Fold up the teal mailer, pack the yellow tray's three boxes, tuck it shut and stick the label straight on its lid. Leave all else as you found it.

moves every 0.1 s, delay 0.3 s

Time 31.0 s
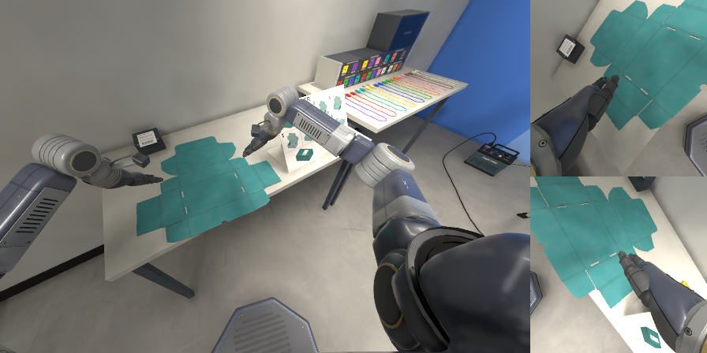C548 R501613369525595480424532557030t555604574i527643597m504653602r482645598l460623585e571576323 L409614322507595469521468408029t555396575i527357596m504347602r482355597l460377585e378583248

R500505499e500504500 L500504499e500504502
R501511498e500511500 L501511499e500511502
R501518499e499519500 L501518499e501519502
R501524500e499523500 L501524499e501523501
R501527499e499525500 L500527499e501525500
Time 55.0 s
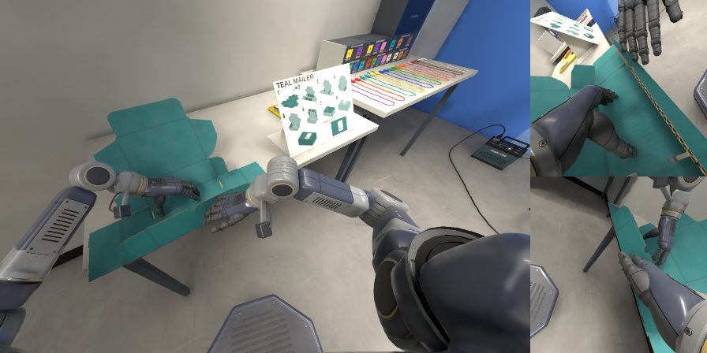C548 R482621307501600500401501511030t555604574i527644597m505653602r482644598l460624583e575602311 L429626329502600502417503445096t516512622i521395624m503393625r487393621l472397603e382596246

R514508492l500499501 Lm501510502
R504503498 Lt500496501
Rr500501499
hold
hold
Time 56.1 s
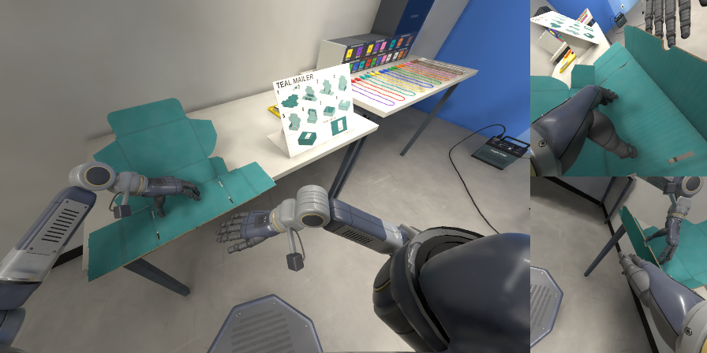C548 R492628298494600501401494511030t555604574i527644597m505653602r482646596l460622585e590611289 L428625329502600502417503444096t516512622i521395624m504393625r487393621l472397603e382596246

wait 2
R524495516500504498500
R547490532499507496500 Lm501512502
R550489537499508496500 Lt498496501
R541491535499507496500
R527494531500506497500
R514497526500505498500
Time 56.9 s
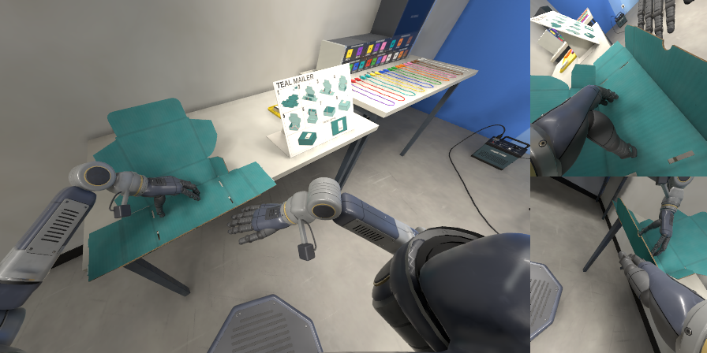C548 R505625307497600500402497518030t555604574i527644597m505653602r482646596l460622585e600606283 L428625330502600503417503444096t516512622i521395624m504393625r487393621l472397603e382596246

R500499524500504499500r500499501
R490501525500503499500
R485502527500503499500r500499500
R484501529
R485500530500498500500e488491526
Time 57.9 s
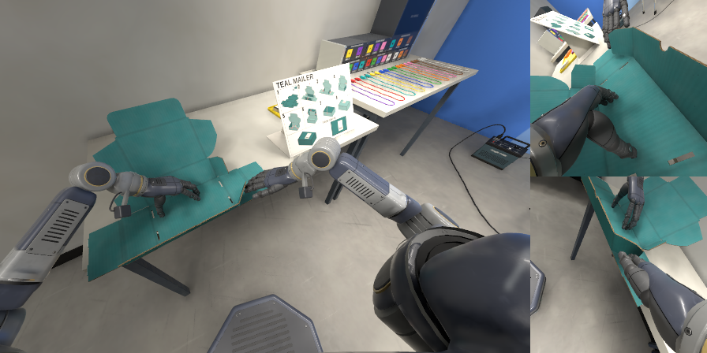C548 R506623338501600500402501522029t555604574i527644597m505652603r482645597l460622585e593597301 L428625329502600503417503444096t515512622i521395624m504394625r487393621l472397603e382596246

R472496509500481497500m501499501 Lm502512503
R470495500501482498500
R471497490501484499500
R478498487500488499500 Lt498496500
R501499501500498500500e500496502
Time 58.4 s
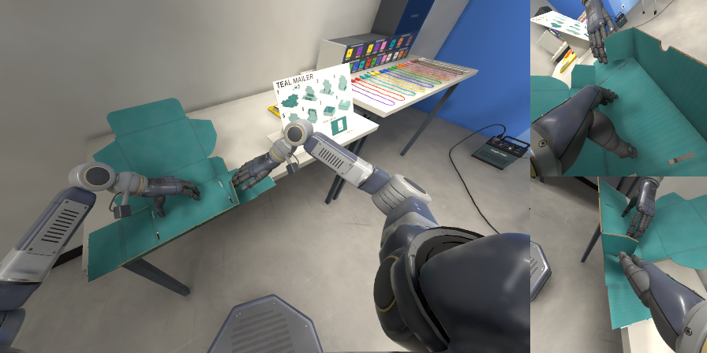C548 R493622347505600500401505489029t555604574i527643597m504653602r482645597l460622585e578590317 L428625329502600503417503444096t516512622i521395624m504393625r487393621l472397603e382596246

R524499517500506501500
R539500519500512502500 Lt497496501
R544500512500514503500 Lm501513502
R544500503500514503500e534511472 Lt497496501
R543501497500512503500e533511468
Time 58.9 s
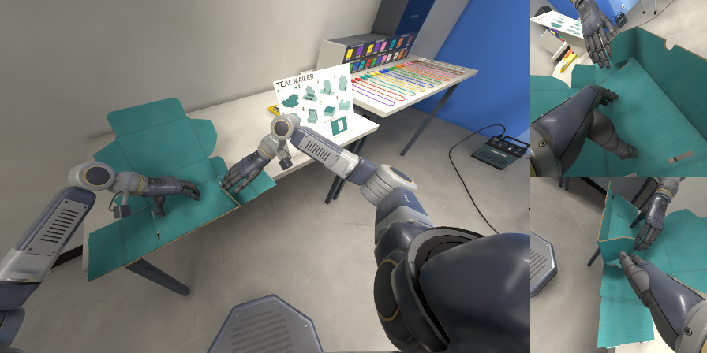C548 R493621349505600501402505483030t555604574i527644597m504653602r482645597l460622585e580589316 L429625329502600503417503444096t516512622i521395624m504393625r487393621l472397603e382596246

R543503491500510503500e530514463
R540504488500509503500e526515462
R524503491499506502500
R507501496
hold
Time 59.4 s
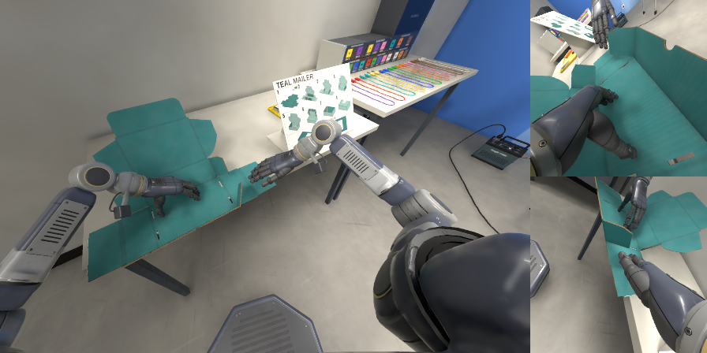C548 R517622348498600501400498506030t555604574i527644597m504653602r482645597l460622585e597597297 L429626329502600503417503444096t515512622i521395624m504394625r487393621l472397603e382596246

hold
hold
hold
Rt502499501i500499501
Rt516486508i499492508m500496504r500499502
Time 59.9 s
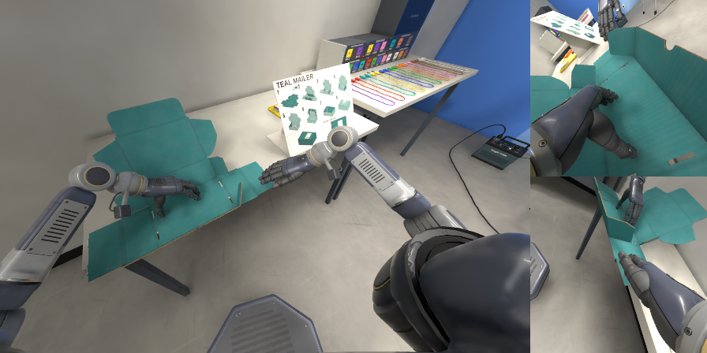C548 R521622346497600500400497509030t555604574i527644597m504653602r482645597l460622585e598598295 L428625329502600503417503444096t515512622i521395624m504394625r487393621l472397603e382596246

Rt523459526i497481518m500484513r501492509l501498503
Rt506430542i495473522m500469519r503478518l504496506
Rt466411543i496473518m500468516r504473519l508489512
Rt444423526i497481511m500470510r504473514l510484514
Rt453456508i499489505r502482507 Lm502512503
Rt477477497
Rt488490497
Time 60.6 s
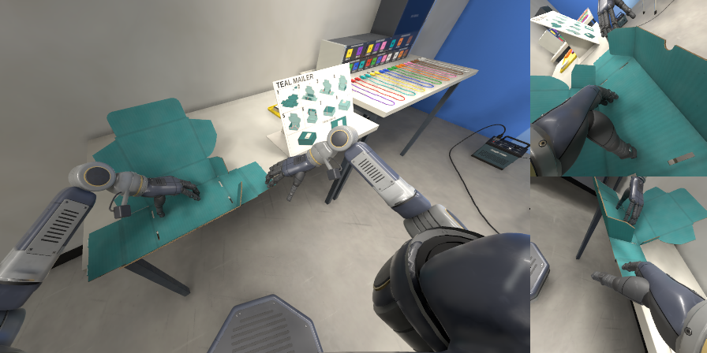C548 R521622346497600500400497509079t555522623i522613621m504620622r486621617l466615594e598598295 L428625329502600503417503444096t515512622i521395624m504394625r487393621l472397603e382596246

hold
hold
hold
hold
Lm502513502
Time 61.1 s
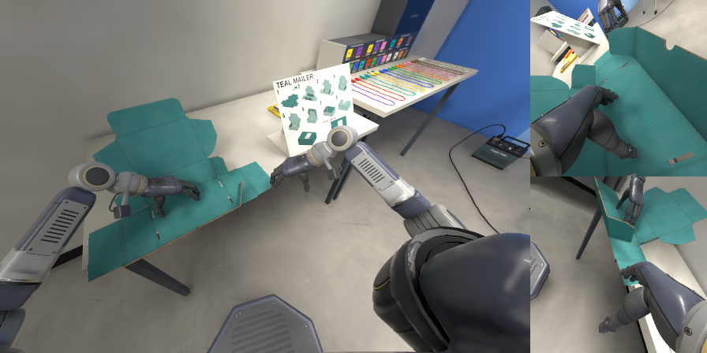C548 R521622346497600500400497509096t516488623i521606624m504607625r487607621l472601604e598598295 L428625329502600503417503444096t515512622i521395624m504393625r487393621l472397603e382596246

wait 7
R504500496488512508500
R508501492475523516500
R509502491471527518500
R507502492472526517500e499521471
R505503493474524516500e498520471 Lm501513502
R504503493477522514500
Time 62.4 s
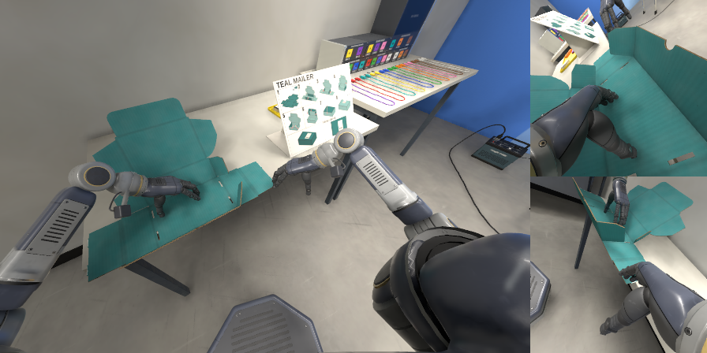C548 R523622343480596479406487533096t515488623i521606624m504607625r487607621l472602604e598605287 L428625329502600503417503444096t515512622i521395624m504393625r487393621l472397603e382596246

R502504493479520513500
R500504494481517511500
R498504495484514509500
R497504495487512508500
R496504495490510506500
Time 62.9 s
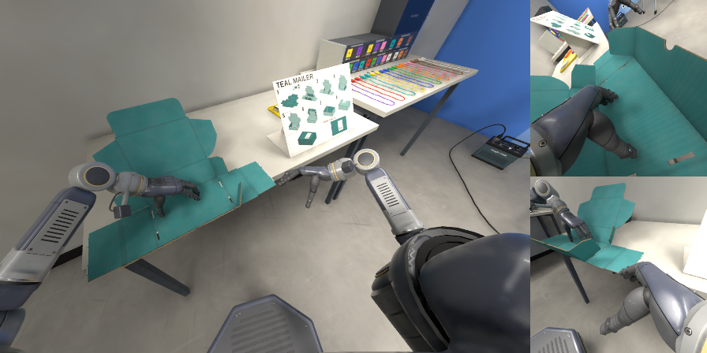C548 R524623339441569458434489574096t515488623i521606624m504607625r487607621l472602604e595616271 L428625329502600503417503444096t515512622i521395624m504394625r487393621l472397603e382596246

R495504495492508505500
R494505496495505503500e494505489
R493508497497503501500
R489521498
R486532500500500500500
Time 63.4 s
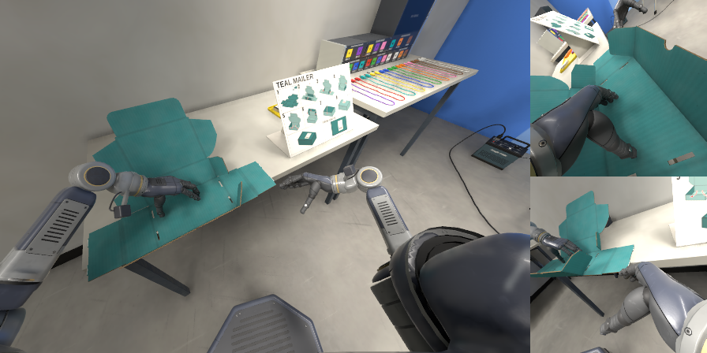C548 R522624336426552458450498586096t515488623i521606624m504607625r487607621l472602603e590622264 L428625329502600503417503444096t515512622i521395624m504394625r487393621l472397603e382596246

R485524506
R487509512 Lm502513503
R489501514
R492497512500500500500
R495488506
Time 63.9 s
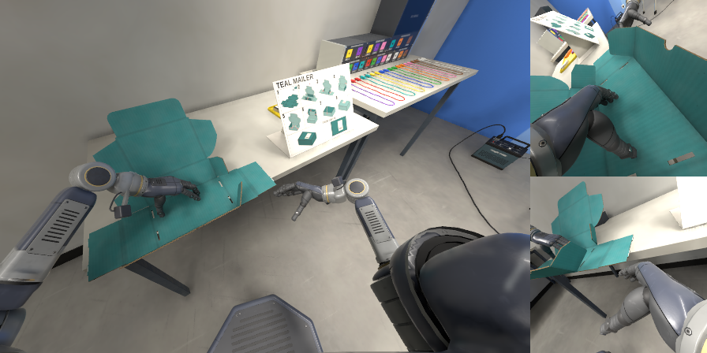C548 R516635337424550458452500588096t515488623i521606624m504607625r487607621l472602603e584625263 L429626329502600503417503444096t515512622i521395624m504394625r487393621l472397603e382596246

R497477502500500501500e509494507
R497471499e510493506
R496470498499500501500e509493506
R493471496e507493506
R489472495e506494507
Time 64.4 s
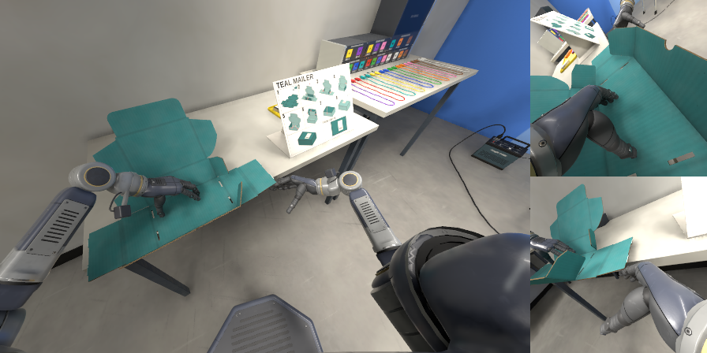C548 R513629342424549458452500588096t515488623i521606624m504607625r487607621l472602603e588622269 L428625330502600503417503444096t515512622i521395624m504393625r487393621l472397603e382596246

R486473494501501499500l500502499e506494508
R484475494501501498500e506493510
R480478494502501497500i501501500e505491513
R477480493503502495500
R474484490505505493500
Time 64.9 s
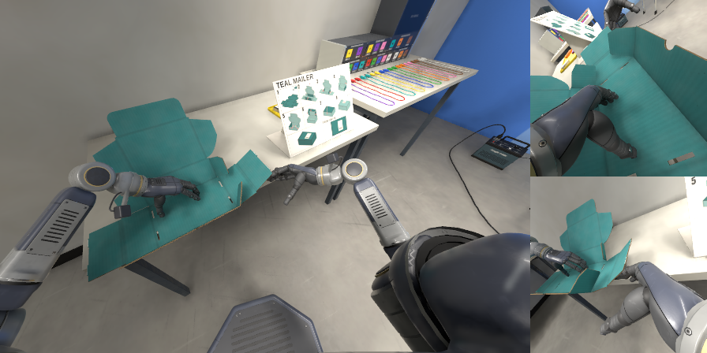C548 R508615339424549458452500588096t515488623i521605624m504607625r487607621l472603603e591619272 L428625329502600503417503444096t515512622i521395624m504394625r487393621l472397603e382596246

R473488488507508491500
R473490487510512490500 Lm501513502
R472492486513514490500
R473495486516512492500i501502499
R475500487517510493500
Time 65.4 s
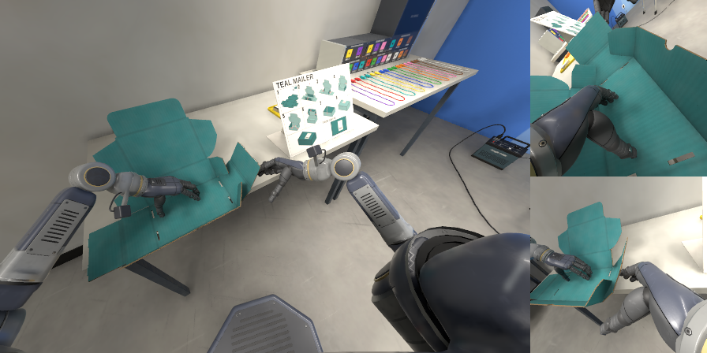C548 R497605335427561469459498591096t515488623i521605624m504607625r487607621l472604602e593614280 L428626329502600503417503444096t515512622i521395624m504394625r487393621l472397603e382596246

R476508488520508494500i502502499e477521493
R477515488522506495500e477526477
R481516490519503496500i502504499e482523472
R485513494515502497500i501504499e488515478 Lm502513502
R488506502508500498500e490507493
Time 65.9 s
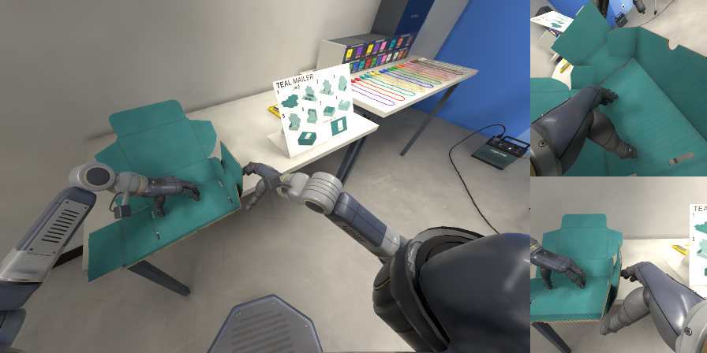C548 R482606329434575509479470593096t515488623i521604625m504607625r487607621l472604602e583622280 L429626329502600503417503444096t515512622i521395624m504394625r487393621l472397603e382596246

R490499509e490502508
R490495514500499499500
R489493516500499499500i500499500
R489493517501499500500
R489495517501499500500t500502501i500499501
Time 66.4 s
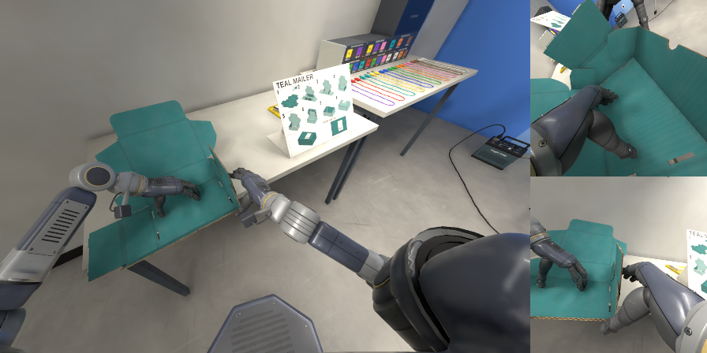C548 R476609329437574524479455587096t515487623i522608623m504607625r487607621l472604602e578626276 L428626330502600503417503444096t515512622i521395624m504394625r487393621l472397603e382596246

R490496511502498499500
R490498504504495498500t499504501
R488500498507490496500i501499501
R485501494509486493500t500505502
R485504493507485491500
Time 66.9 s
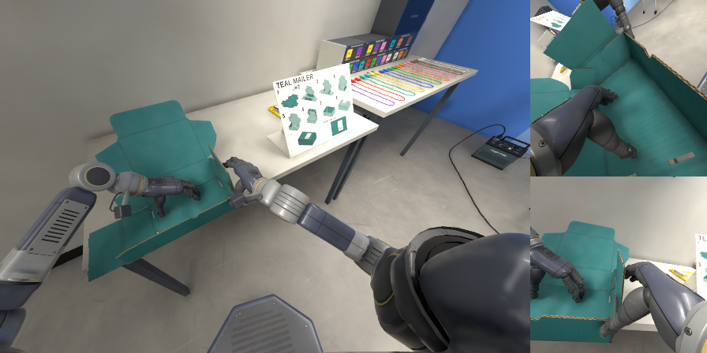C548 R470606337438575523476454585096t515485622i521607624m504607625r487607621l472604602e573623287 L429626330502600503417503444096t515512622i521395624m504394625r487393621l472397603e382596246

R486507494504486490500t501506503i502499501e508473531
R490507496501491493500
R494504498t501506502i503498501
Rt501506502
Rt502507502i503497501 Lm502513503
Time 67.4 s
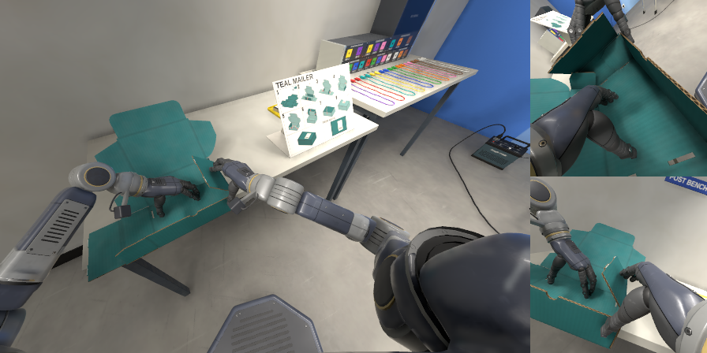C548 R465607335443580518452450572096t514486622i520606624m504607625r487607621l472604602e577613299 L428625330502600503417503444096t515512622i521395624m504394625r487393621l472397603e381596246

R497502499500499500500i503497501
Ri503497501
Rt502508503
hold
Rt502509503i503496501
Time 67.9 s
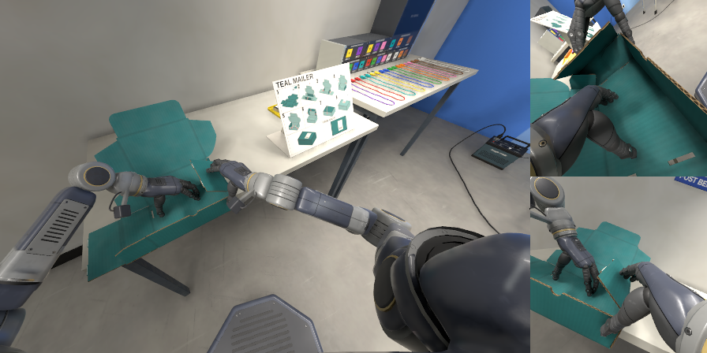C548 R464607335444581517449451571096t514486622i521607624m504607625r487607621l472604602e578611301 L428625330502600503417503444096t515512622i521395624m504394625r487393621l472397603e381596246

hold
Ri502496501 Lm501512502
Ri501495502
Rt502508502i501493502
Ri501491503
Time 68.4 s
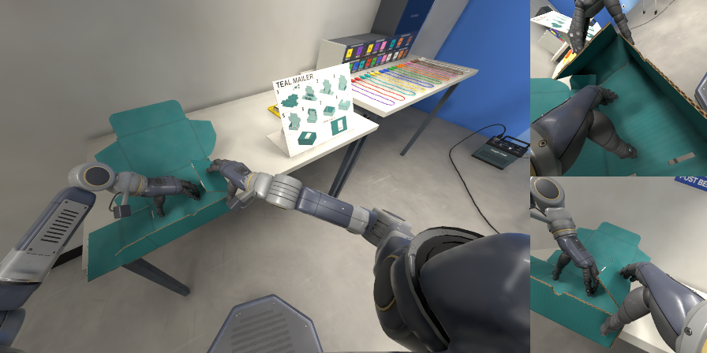C548 R464607335444581517449450570096t515487623i522607623m504607625r487607621l472604602e578611301 L428625329502600503417503444096t515512622i521395624m504394625r487393621l472397603e381596246

Ri501491503 L498511498
Ri500490503 L498509497
Rt502509503i500489503 L498505497
L498499498
Rt502508502i500490502 L495490497496498499500
L488476493493492494500t501501501
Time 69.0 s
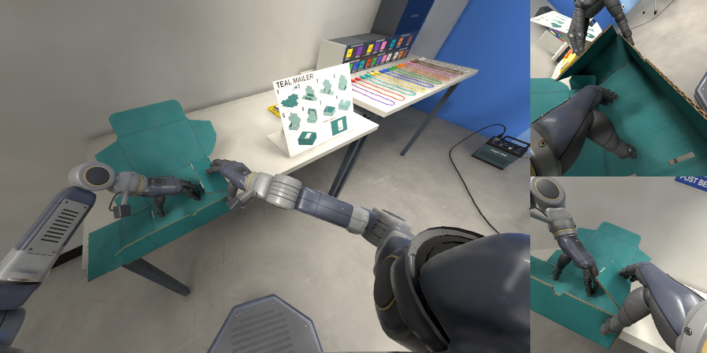C548 R464607335444581517449450570096t515488623i522604625m504607625r487607621l472604602e578611301 L428625329502600502417503444096t515512622i521395624m504393625r487393621l472397603e382596246

Rt500505501i499492501 L481465491491486489500t502503500m500495499e492487492
Rt500504501 L474465488489483485500t502503500m499490498e492489487
Rt499503501i499492502 L470470487488481483500m499490498e494494484
Rt499502500 L469477487488482483500m499494499e496498484
L469482488489483483500e497499485
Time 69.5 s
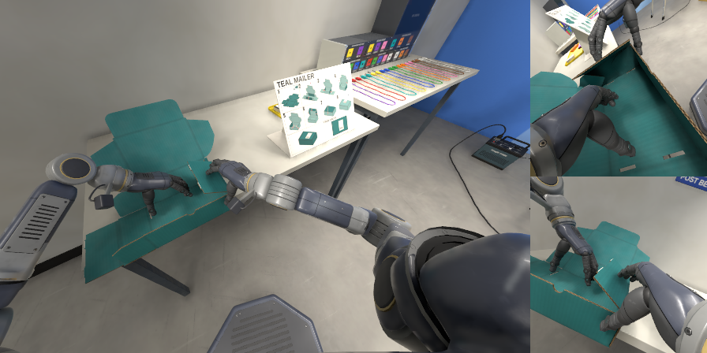C548 R464607334444581517449450570096t517492624i522599626m504607625r487607621l472604602e578611300 L423614325514599493427506432096t514511623i521395624m505402627r487393621l472397603e379592242

Rt499501500 L467486488489483483500e498500485
Ri499493501 L466488488489483484500e498500486
Rt498500500 L466490489489483484500e498499487
Rt498500499 L467492490489483484500
L470495492489483484500
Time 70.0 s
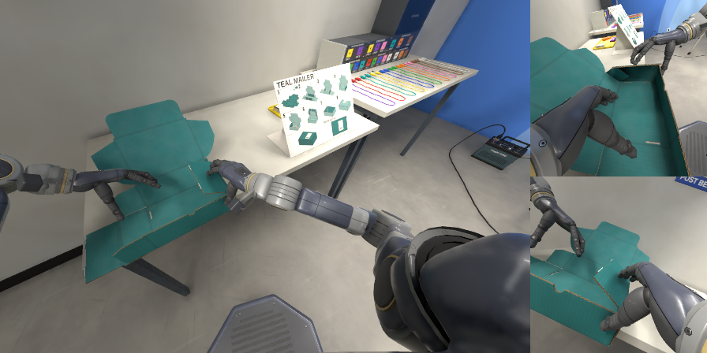C548 R464607334444581517449450570096t517492624i521599626m504607625r487607621l472604602e578611300 L408604319546587484453508412096t515512623i521395624m504394625r487393621l472397603e378591235

Ri500493502 L473498495489483484500
Rt499501500 L474502498489484485500
Rt500502501i500493501 L475505501490484485500
Ri500494501 L475507504490483484500
Ri500495501 L474508507489483483500e500500501
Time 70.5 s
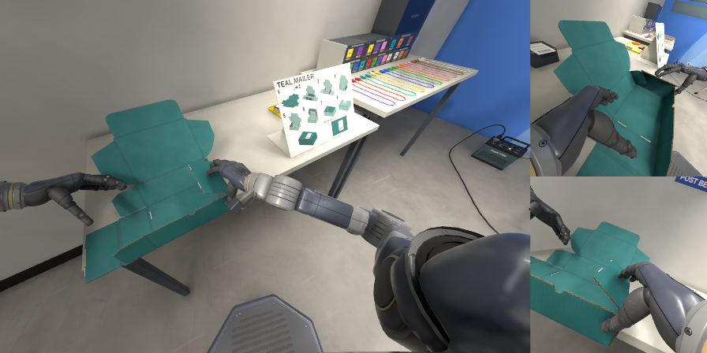C548 R464607334444581517449450570096t515491623i520598626m504607625r487607621l472604602e578611301 L390599315578562489489497401096t515512623i521395624m504394625r487393621l472397603e378592228

Rt500501500 L475508511489483484500e499497505
Ri500495501 L477508515489483484500e500498508
L481506519489483484500
Ri500496501 L481504524489483485500
L481502531489483485500
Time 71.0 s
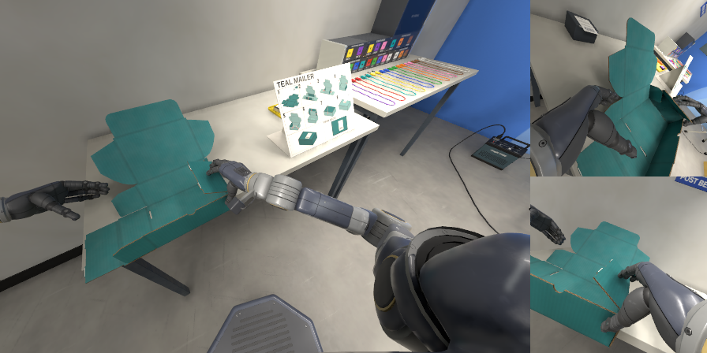C548 R464607334444581517449450570096t515491623i521599626m504607625r487607621l472604602e579611301 L378602319593537505514478403096t515512623i521395624m504394625r487393621l472397603e378593229

Ri500496501 L483501530491486487500
L491499517496492493500
Rt500501500i500497500
hold
L502500498500500500500
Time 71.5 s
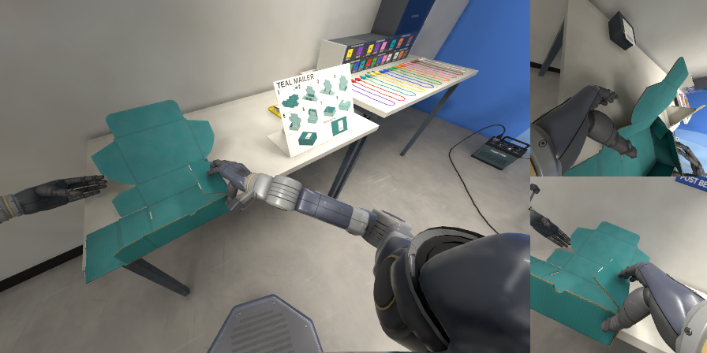C548 R464607334444581517449450570096t515491623i521599626m504607625r487607621l472604602e579611300 L366603335595511530531452418096t515512623i521395624m504394625r487393621l472397603e378591239

Ri500496501
Rt501501500i500494502 L504499501
Ri500493502 L513498507
Ri500495501 L522499512501500501500e503507497
L527499515e503507497
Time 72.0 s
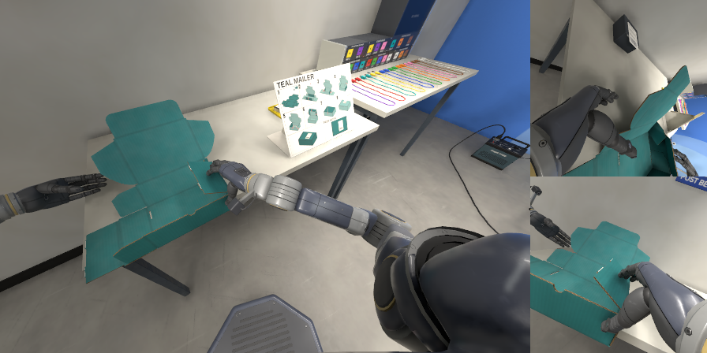C548 R464607334444581517449450570096t515491623i521600625m504607625r487607621l472604602e579611300 L366603335594511531532452419096t515512623i521395624m504394625r487393621l472397603e378591238

L527498514500499500500
L525497513
Rt500501500 L522496509501500501500
Ri499495501 L516494499504501503500
Ri499494501 L510491488507502504500
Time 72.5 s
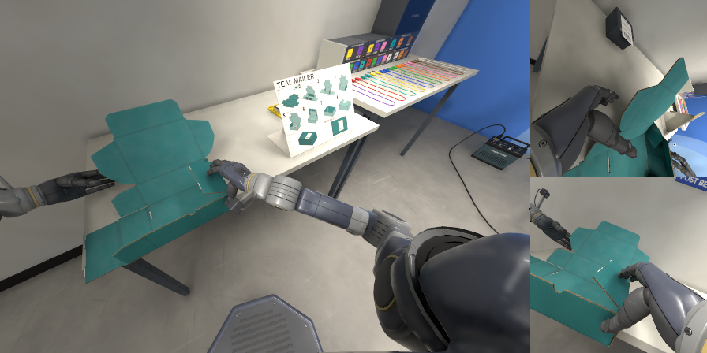C548 R464607334444581517449450570096t516491623i521599626m504607625r487607621l472604602e579611300 L377603341594511531533452419096t515512623i521395624m504394625r487393621l472397603e380594237

L510488480510504506500
L512486476512505508500e504509480
L513487476512505507500
Rt499501501 L513489477512505505500
L512490478511506504500
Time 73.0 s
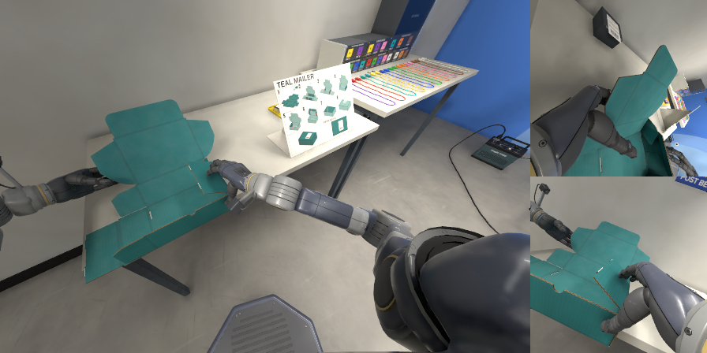C548 R464607334444581517449450570096t516491623i520599626m504607625r487607621l472604602e579611300 L386598338594515529533465412096t515512623i521395624m504394625r487393621l472397603e382600230

Ri500494502 L512492478510506504500
Ri500493502 L512493478510506503500i500499500
Rt500502500 L512495478511506503500e509511489
Ri500494501 L512498478511506504500e509510490
Ri500496500 L512501478511506505500e511511492
